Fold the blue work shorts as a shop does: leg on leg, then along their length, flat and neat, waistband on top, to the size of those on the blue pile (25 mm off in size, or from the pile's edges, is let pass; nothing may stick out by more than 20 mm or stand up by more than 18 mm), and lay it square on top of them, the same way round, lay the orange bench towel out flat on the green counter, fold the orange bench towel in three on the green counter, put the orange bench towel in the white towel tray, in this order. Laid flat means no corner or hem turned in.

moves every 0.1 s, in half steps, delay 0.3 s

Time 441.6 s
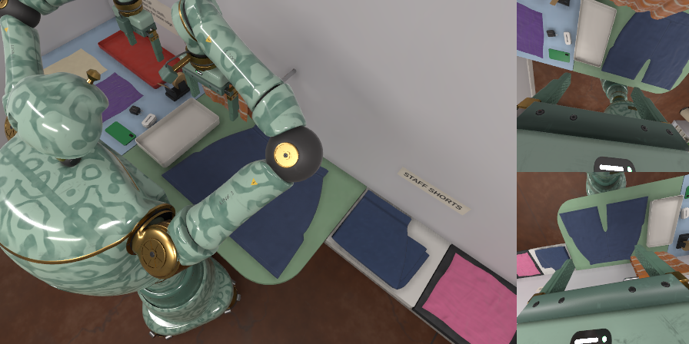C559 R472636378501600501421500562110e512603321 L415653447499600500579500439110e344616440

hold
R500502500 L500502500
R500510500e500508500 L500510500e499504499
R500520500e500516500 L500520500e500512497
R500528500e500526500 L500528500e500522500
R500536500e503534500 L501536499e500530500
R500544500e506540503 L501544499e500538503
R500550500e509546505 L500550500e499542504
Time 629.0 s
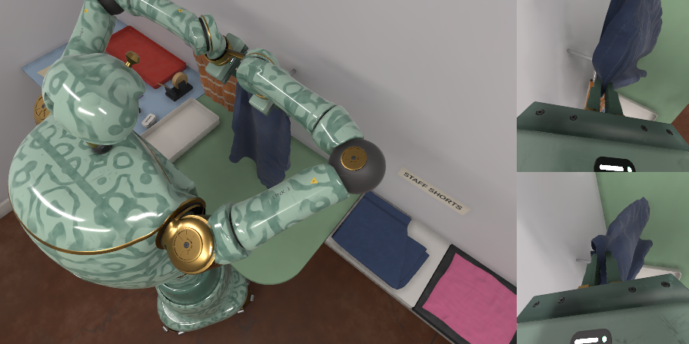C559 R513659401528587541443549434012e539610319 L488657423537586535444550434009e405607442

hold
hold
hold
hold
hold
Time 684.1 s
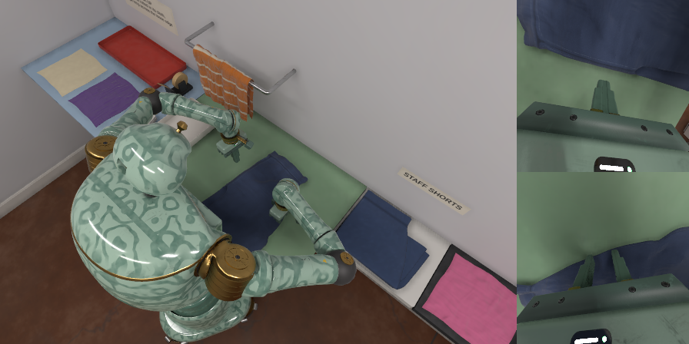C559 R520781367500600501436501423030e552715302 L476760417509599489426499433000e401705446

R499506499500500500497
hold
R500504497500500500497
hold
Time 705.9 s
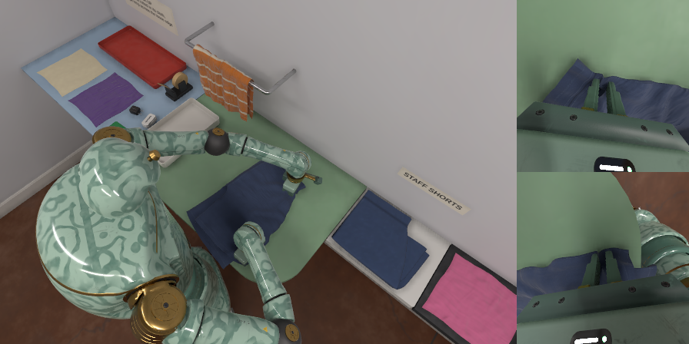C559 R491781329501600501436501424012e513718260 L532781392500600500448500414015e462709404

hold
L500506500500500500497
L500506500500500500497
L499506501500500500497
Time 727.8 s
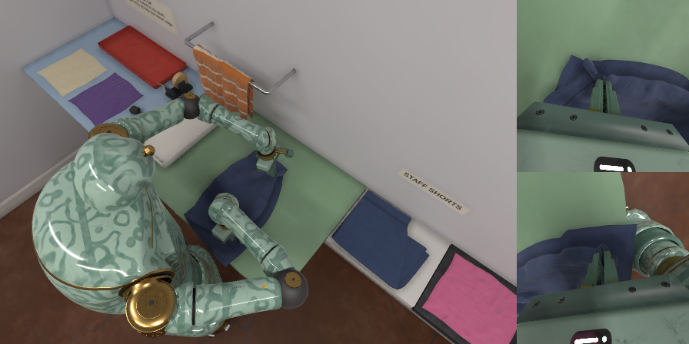C559 R476763340505600496440499420007e516699284 L513770405517598492458500409003e437705440

R512530487503496503500 L512516490503496508500
R511530488503496503500 L511516491503496508500
R509532490503496503500 L508520491503496508500
R508530491503498503500 L505520491503498508500
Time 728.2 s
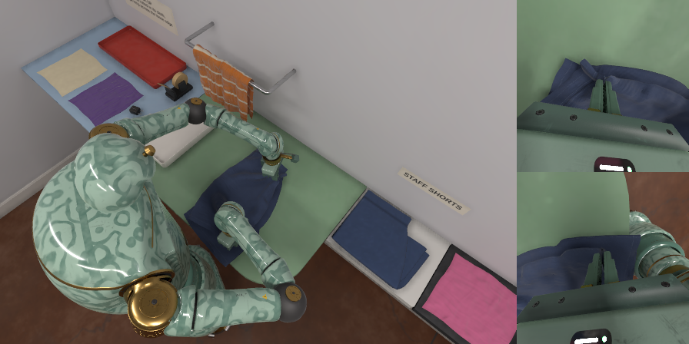C559 R479770337503600497443500418007e515706277 L515773403511599495461499408003e443706434

R505526491503498503500 L505518491505498507500
R503518494 L505514494503498506500
R503512497501500501500 L503508497
R501506499 L500504500
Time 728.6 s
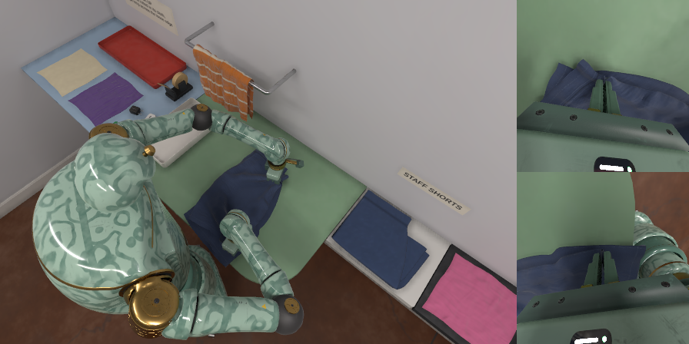C559 R481777335501600500445500416007e513711271 L517777401505600498464500407003e448708428

hold
hold
hold
hold
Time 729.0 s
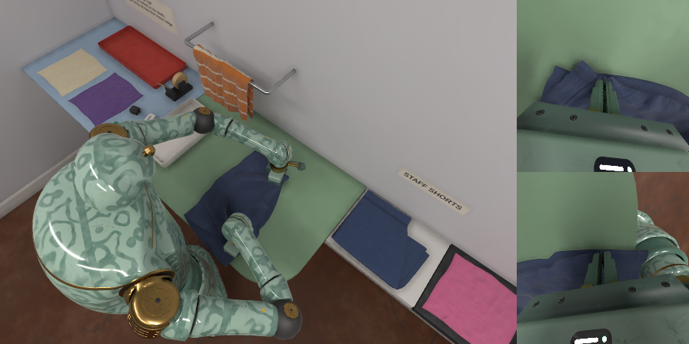C559 R481779334500600500445500416007e513712270 L518779401504600498464500407003e448708426

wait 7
R500494500497500503500
R499488501495500506500
R499482504490500508500
R499476504486500512500
R499474504481498515500
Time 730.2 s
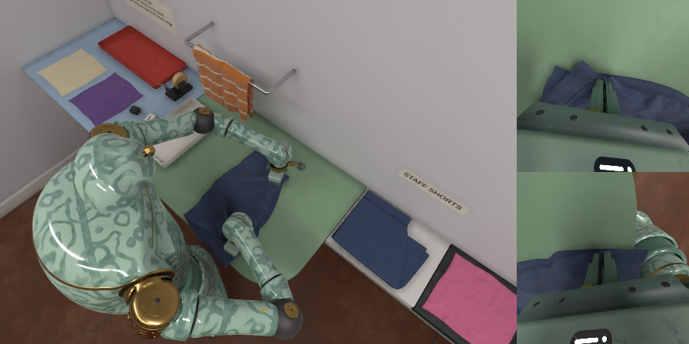C559 R481777335498600498445498416007e513711271 L518779401504600498464500407003e448708427

R499474504480498517500
R499480501480500517500
R499486499478500518500
R499488499478500518500
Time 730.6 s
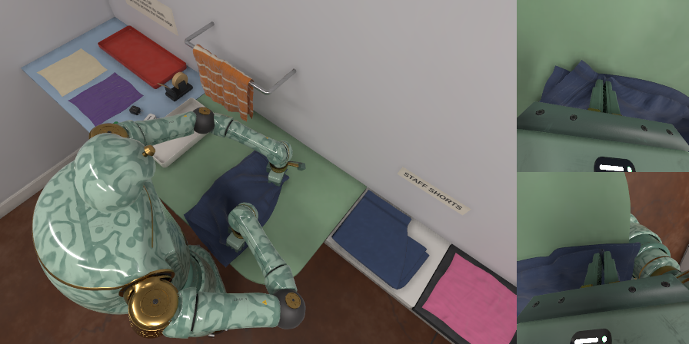C559 R481772336488598486447481417007e515706277 L518779401504600498464500407003e448708427

R499488501480500517500
R499490501480500517500
R500492500481500518500
R500492500481500518500
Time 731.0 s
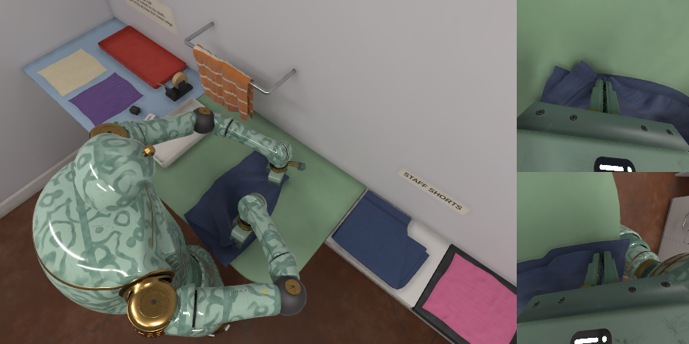C559 R481770336475592470451462422007e515702284 L518779401504600498464500407003e448708427

R499494499480500517500
R499496499481500515500
R500498500484500512500
R499498499488500510500
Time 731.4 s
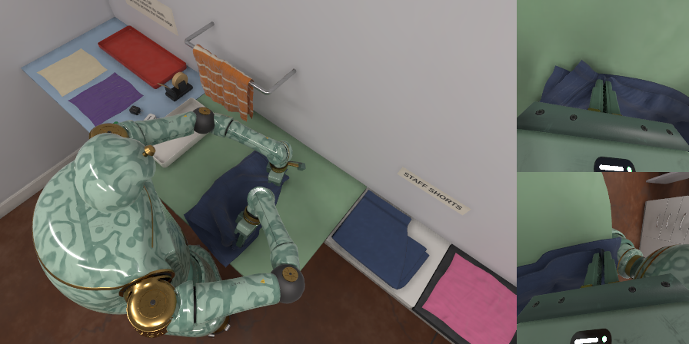C559 R481768336464583457457444429007e514701291 L518779401504600498464500407003e448708427

R499498499492500506500
hold
hold
R499500499500500500500
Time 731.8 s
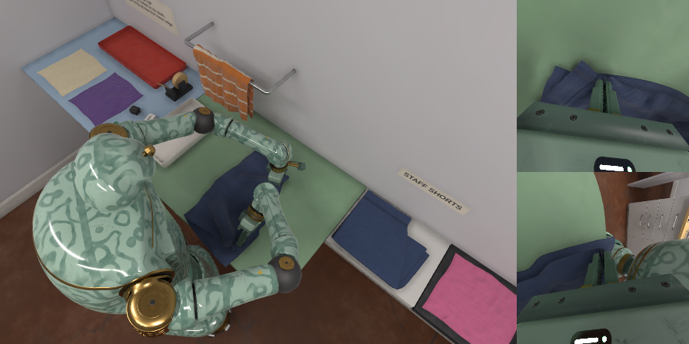C559 R481768336457575449462434435007e513701296 L518779401504600498464500407003e448708427

hold
hold
R500500497
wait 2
R500500500
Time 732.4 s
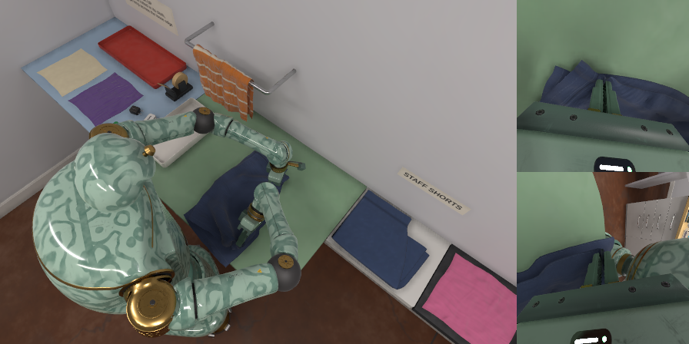C559 R481768335457575449462434436007e513701296 L518779401504600498464500407003e448708427

hold
R500498500
R502492504501500499500
R505488507504500496500
R508488510508500494500
R510492512511500491500
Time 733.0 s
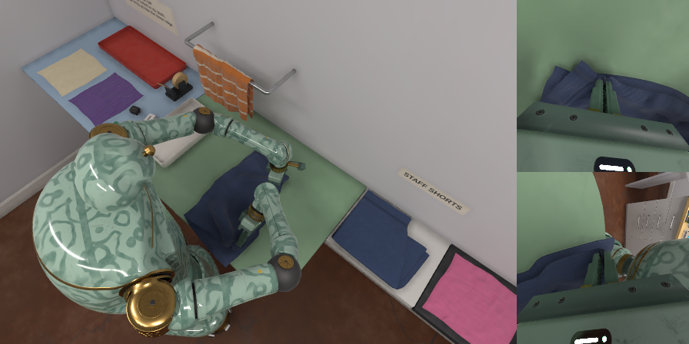C559 R481768336457575449461434435007e513701296 L518779401504600498464500407003e448708427

R514500518514500488500
R514512521516500485500
R515522522519500485500
R515524522519500485500
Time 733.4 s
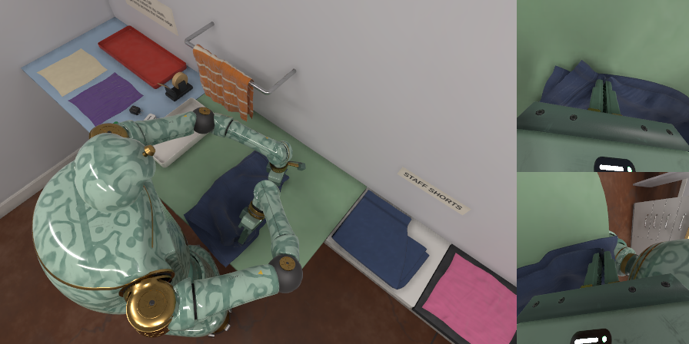C559 R483766339463581455457442430007e514699295 L518779401504600498464500407003e448708427

R515524522519500485500
R515522522519500485500
R514518523519500485500
R514516523516502485500
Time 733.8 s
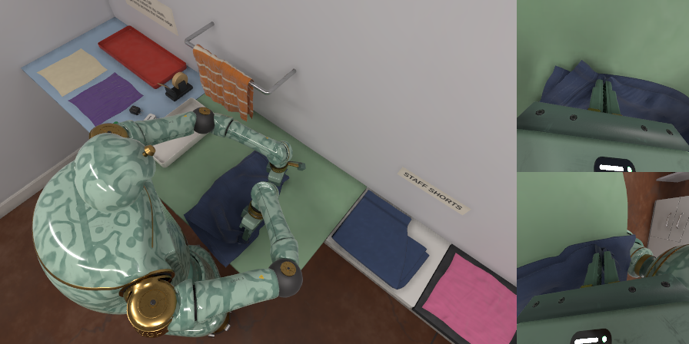C559 R487771344473591467452458423007e514703292 L518779401504600498464500407003e448708427

R512514519515502487500e495520490
R509512517512500490500
R508508512510500492500
R505504507507500495500
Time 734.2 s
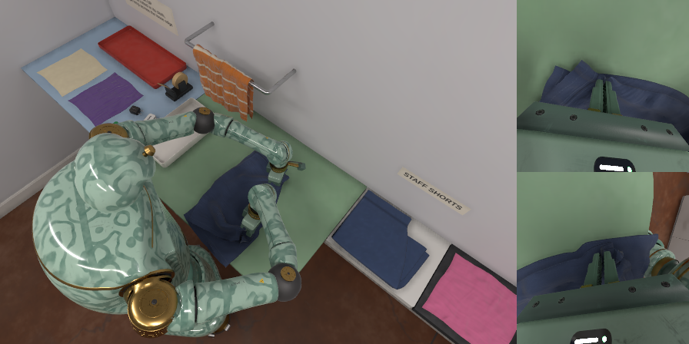C559 R490775349482596479448473419007e513707290 L518779401504600498464500407003e448708426

hold
hold
R497498497497500500500
R497496494493500505500
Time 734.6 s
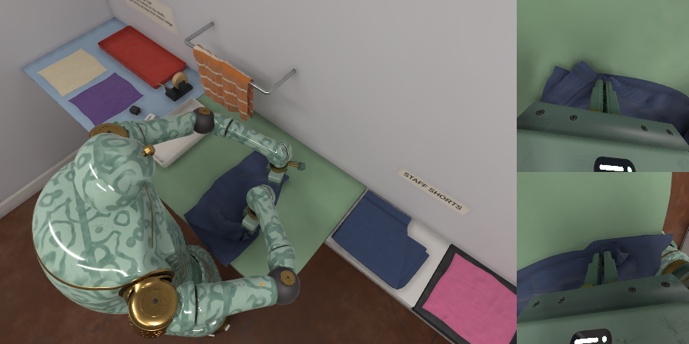C559 R491776350486598484447479418007e513708289 L518779401504600498464500407003e448708426

R497492492489500509500
R495490487488500510500
R492490482485500513500
R491492481482500516500
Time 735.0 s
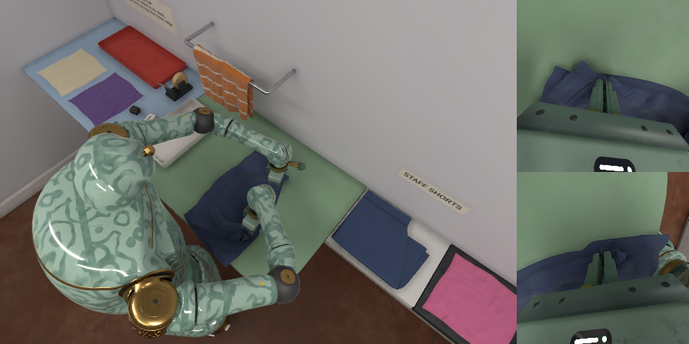C559 R491776349483596480447474419007e513707290 L518779401504600498464500407003e448708426

R489494479481500515500
R488496478484500512500
R486498474489500509500
R486500474495500506500
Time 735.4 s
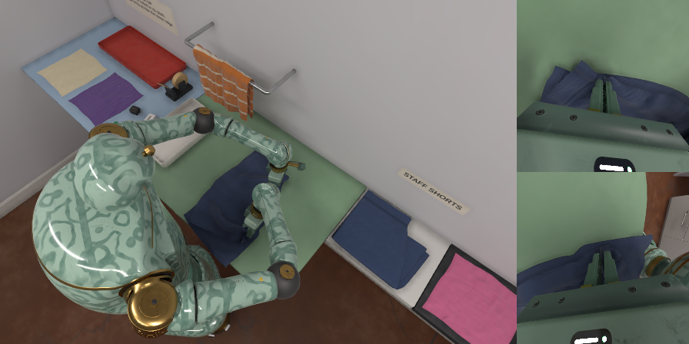C559 R489774345473591468451458423007e512705293 L518779401504600498464500407003e448708426

R485504472497500503500
R483506474
R483506477503500497500
R483506480507500493500
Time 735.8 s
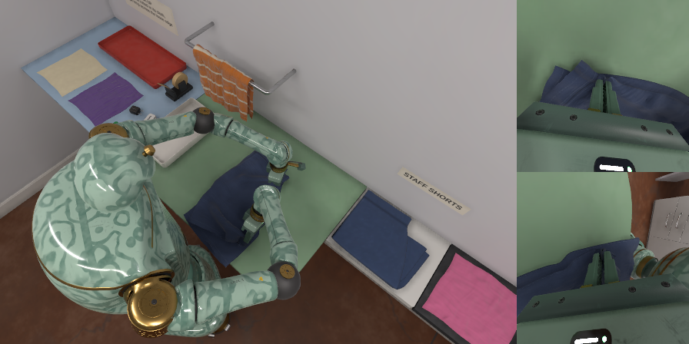C559 R486774340468587463453452426007e513706291 L518779401504600498464500407003e448708426

R486508482508500491500
R488510486511500491500
R490508491510500492500
R493504493
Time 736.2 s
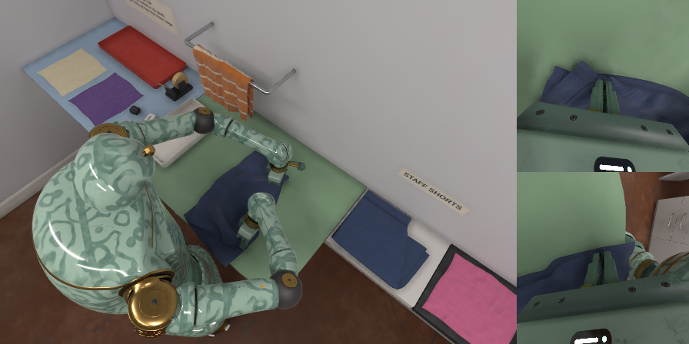C559 R483776335472590467451457424007e514707285 L518779401504600498464500407003e448708426

R497502497501500499500
hold
R499500499
hold
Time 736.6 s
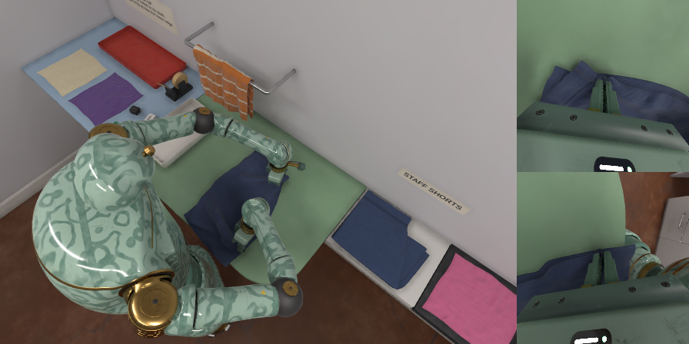C559 R482777334475593471450462422007e514708282 L518779401504600498464500407003e448708426

hold
R497494500 L499494499
R496486502 L497488500
R494476503500498497500 L494480503498500496500
R492466503498498496500 L492474503498502493500
R487456505497498497500 L487468505500504492500
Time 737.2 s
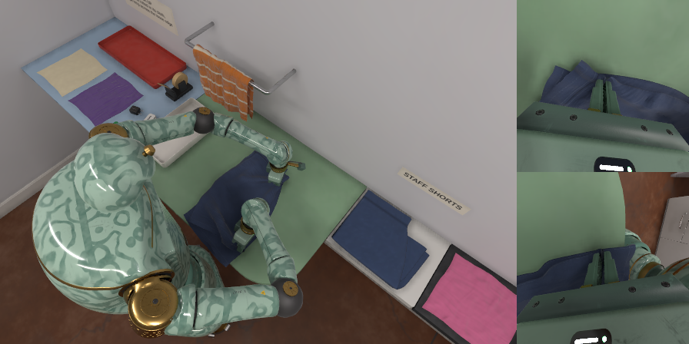C559 R481777334475593471450462422007e514707282 L517778400504600498464500407003e448708427

R485452508497498497500 L487464505498504490500
R483450509497498497500 L486464506497502492500
R481450509497498497500 L485466508497502492500
R479452511497500497500 L483466506497504492500
